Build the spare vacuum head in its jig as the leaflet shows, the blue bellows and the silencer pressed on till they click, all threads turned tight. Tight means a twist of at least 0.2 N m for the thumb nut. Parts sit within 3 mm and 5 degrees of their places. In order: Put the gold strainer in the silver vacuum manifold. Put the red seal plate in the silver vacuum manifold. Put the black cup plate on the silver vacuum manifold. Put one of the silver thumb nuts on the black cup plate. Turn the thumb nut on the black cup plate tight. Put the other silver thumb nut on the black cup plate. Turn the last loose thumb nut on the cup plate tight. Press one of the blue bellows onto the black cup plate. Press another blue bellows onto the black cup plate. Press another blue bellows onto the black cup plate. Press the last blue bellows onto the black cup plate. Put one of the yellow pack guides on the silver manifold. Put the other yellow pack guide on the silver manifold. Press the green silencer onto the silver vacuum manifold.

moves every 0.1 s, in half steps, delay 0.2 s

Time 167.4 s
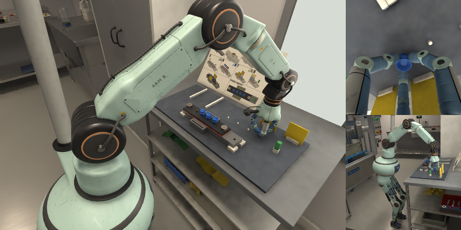C538 R589637399501600500536500593018t500484645i515509645m485509645e522526371

R452460523
R430454534
R416452542
R410456545
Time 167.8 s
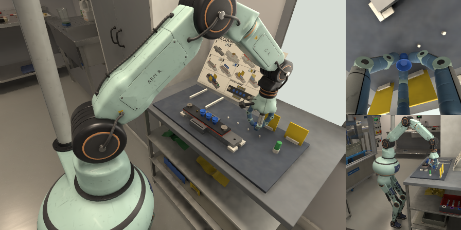C538 R582629402501600500536499593018t500484645i515509645m485509645e517520371

R408460544
R405462545
R404466547500500500500
R402472548
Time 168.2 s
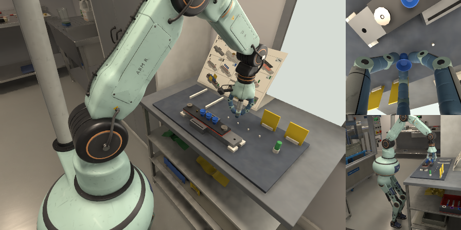C538 R563620412501600500536499593018t500484645i515509645m485509645e504508373

R402478548499500502500
R404490547499500502500
R406504548
R420524540
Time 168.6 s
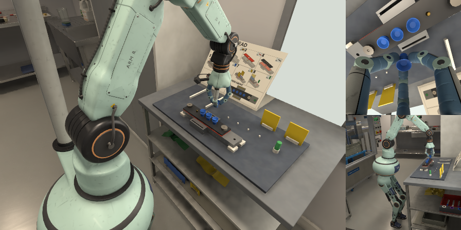C538 R541614422502600500536499593018t500484645i515509645m485509645e491500373

R440542528
R465546517
R486540508i477486485m524487485
R497522501
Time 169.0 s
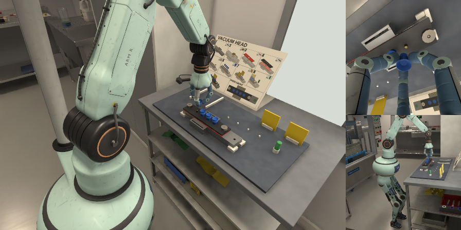C538 R527619429502600500536500593018t500484645i515509645m485509645e486500377

R500506500500500500500
R500500500
hold
hold
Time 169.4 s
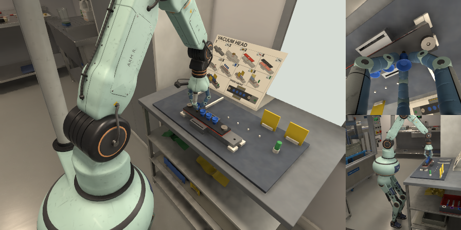C538 R525624430502600499536500593018t500484645i516509645m485509645e487502380

R500504500
R500508500
R500508500
R500508500
R501510498
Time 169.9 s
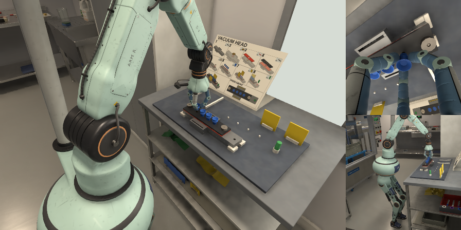C538 R525625430502600500536500593018t500484645i516509645m485509645e487502380

R500510500
R500506500
hold
hold
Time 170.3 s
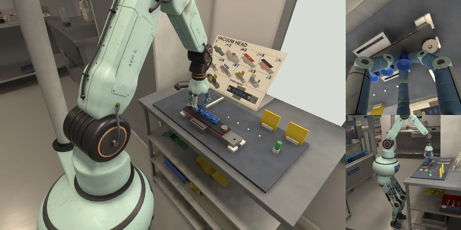C538 R525627430502600499536500593018t500484645i516509645m485509645e488503381

R500506500
R500512500
R500514500
R500516500
R500518500500500500500
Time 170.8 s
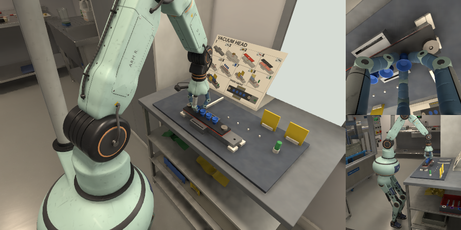C538 R525628430502600500536500593018t500484645i516509645m485509645e488503382

R500518500
hold
hold
R499508502
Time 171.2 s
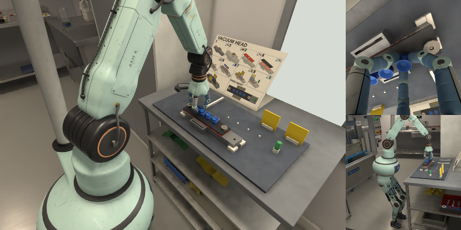C538 R525629430502600500536499593018t500484645i515509645m485509645e489504382

R497500501
R498498499
R500494500m524486484
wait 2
Rt500514493i482490489m519489489
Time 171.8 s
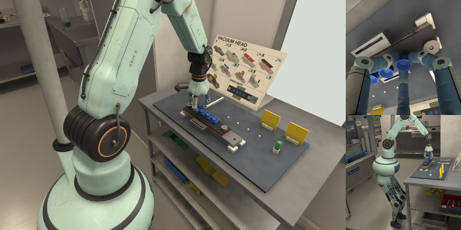C538 R525628430502600500536500593018t500484645i515509645m485509645e488503382

Rt500505498i493496497m507496497
Rt500499500i501500500m499501500
Rt500497500i503501500m497502500
Rt500497500i503502500
R498498499
Rt500498500i501501500m499501500
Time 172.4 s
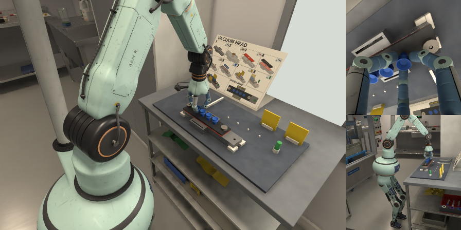C538 R525628430502600500536500593024t500481646i518510646m482510646e488503382

Rt500498500m498501500
R500500500t500498500i501500500
R500494500t500498500i501501500
R500486500i502501501m499501501
R500478500t500499501
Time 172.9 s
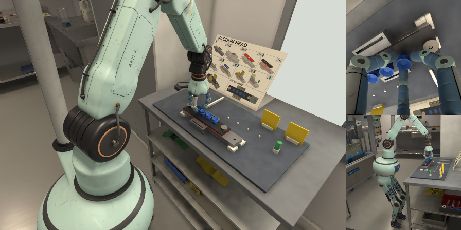C538 R525628430502600500536500593029t500478646i519511646m480511646e488503381

R503474499t500503501i497498501m503498501
R521472496500502500500
R544472491500504500500t500503499i495497498m505497498
R573476484500510500500t500510496i487493494m513492494
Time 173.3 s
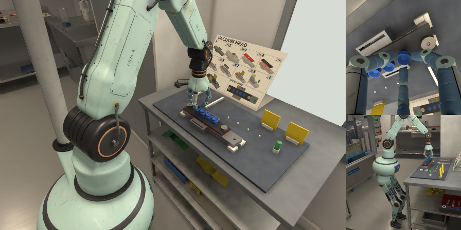C538 R525623430502600500536500593031t500477647i521512647m480512647e486501379

R596480481500516500500t500501500i499500500m501500500
R609486479500520500500
R610490477500522500500
R610490477500524500500
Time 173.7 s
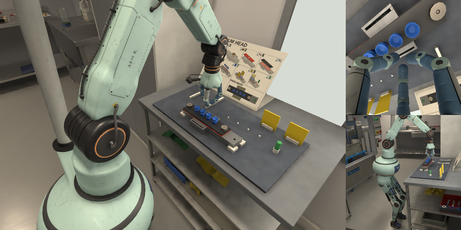C538 R540618427502600500543499590011t500485645i511507644m489506644e491502377

R610492477500526500500
R610494477501526498500m499500500
R609496479501526498500
R607496478500524500500
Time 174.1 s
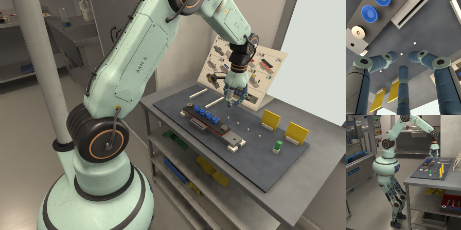C538 R563616422500600500558500581022t500481647i516510646m484510647e503510377

R607496478500522500500
R602498478501520498500
R592500479501516498500
R568500486501510498500
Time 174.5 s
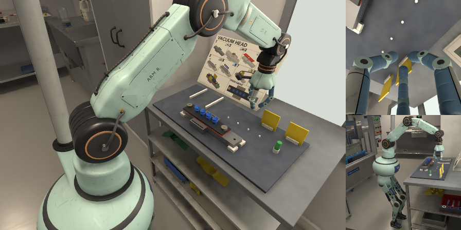C538 R587614417500600500572500569022t500481647i516510646m483510647e516522377

R543500492
R520498497499502497500
hold
R500500500
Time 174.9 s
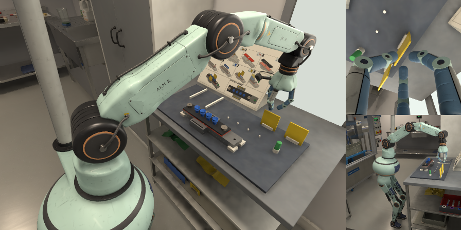C538 R602614413500600501578500563022t500481647i516510646m483510647e526534376

hold
R500502500
R500512500504500498500
R498526499506500494500
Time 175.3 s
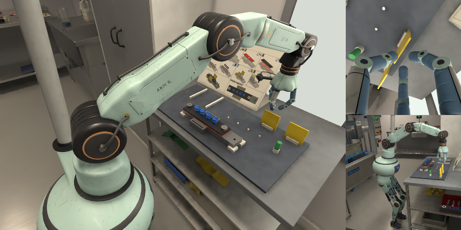C538 R603614413501600500578499563022t500481647i516510646m483510647e526534376

R498534496
R499536497502500497500
R500534500
R500528500
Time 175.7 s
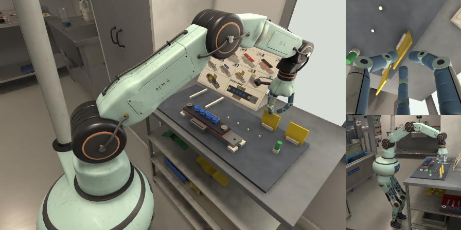C538 R603620413503600503578496562022t500481647i516510646m483510647e525533376

R500518500
R500508500
hold
R500502500
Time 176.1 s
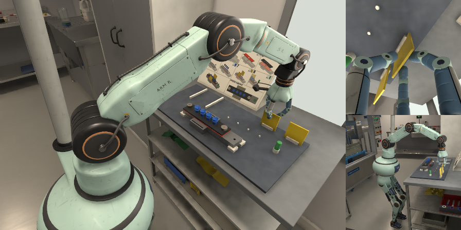C538 R603625413504600503578495562022t500481647i516510646m483510647e526534376

Rt500505500i496498500m504498500
hold
Rt500505500i496497500m504497500
Rt500505500i496497500m504497500
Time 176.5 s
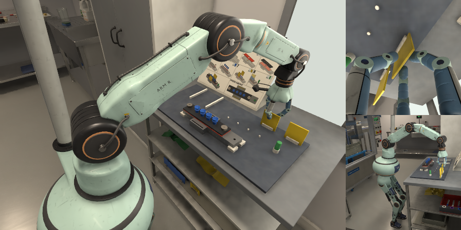C538 R603625413504600503578495562019t500483647i515509647m484509647e526535376

Rt500505500i496497500m504497500
Rt500505500i496498500m505498500
Rt500500499i498499500m505497500
Rt500499499i500500499m505497499
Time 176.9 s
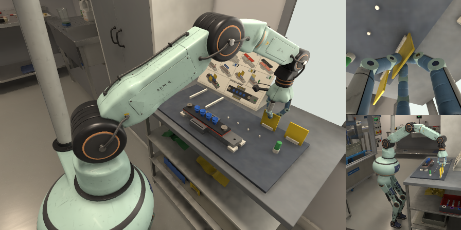C538 R603625413504600503578495562008t500488647i511506647m489506647e526535376

R500500500m506496499
Rt500505498i495497497m504497497
Rt500512495i488493494m510493493
Rt500517491i482489488m516490487
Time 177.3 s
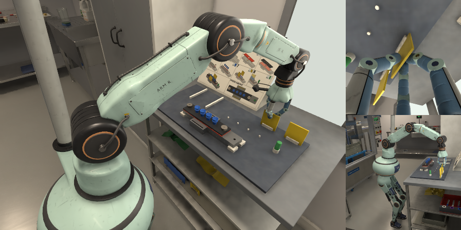C538 R603625413504600503578495562006t500487647i510506646m493505647e526535376

Rt500517491i482489488m517488487
hold
hold
R500494500
R500488500
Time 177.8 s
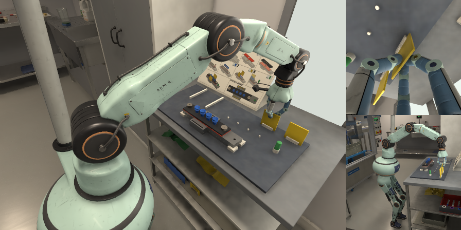C538 R603625413504600503578495562000t500490646i506505645m495504646e526534376

R500480500
R500478500
R500474500
R496474500
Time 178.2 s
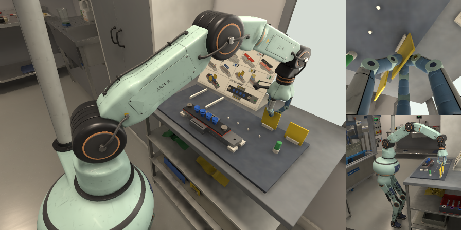C538 R603622413504600503578495562000t500490646i506505645m495504646e526534376

R476476505
R452480512501498503500
R427482519
R409486522500500504500
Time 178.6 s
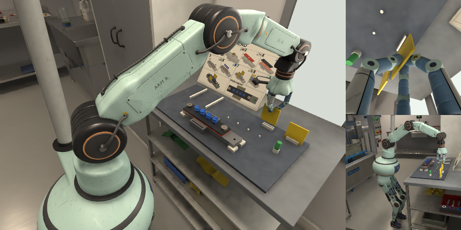C538 R599617414504600503578495563000t500490646i506505645m495504646e523530375

R401488524499500506500
R402490523500500509500
R402492523500500509500m516488488
R402494523500500509500
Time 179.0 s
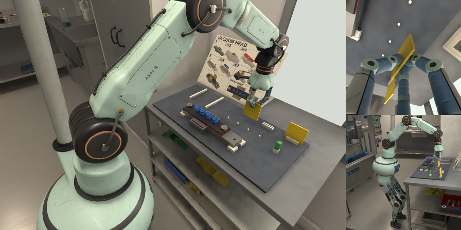C538 R580614419501600503577497563000t500490646i506505645m495504646e513517376

R401496524500500509500
R401500524500500509500
R410502520498500508500
R423506518499500506500
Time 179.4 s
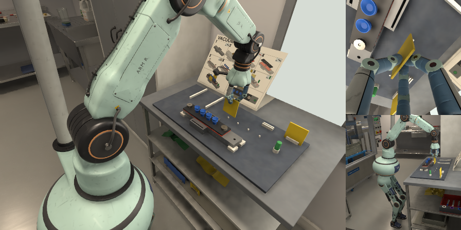C538 R559613424496600503578501563000t500490646i505505645m494504646e502509376

R449508513
R478506506
R495504502m515487488
hold
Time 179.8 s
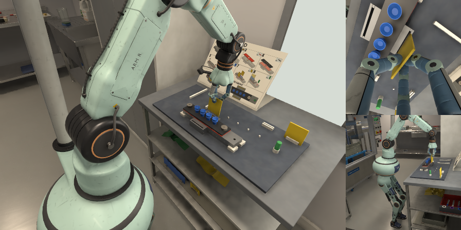C538 R544615427493600503578504563000t500490646i505505645m494504646e495505377

hold
hold
R502506501502496501500
R501514503503494499500
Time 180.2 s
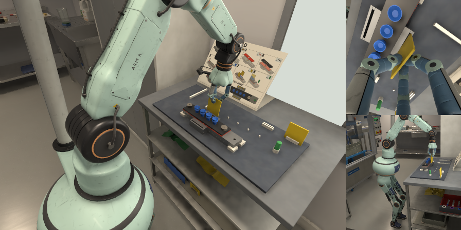C538 R544615427492600503577504563000t500490646i505504645m494504646e495505377

R501514503
R500510500
R502506497
R503504495
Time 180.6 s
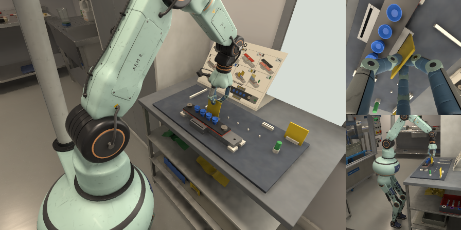C538 R544618428493600504576503565000t500490646i505504645m494504646e496505378

R501504498497500498500
R498504503494500494500
R496506507494498494500
R494510506494500494500
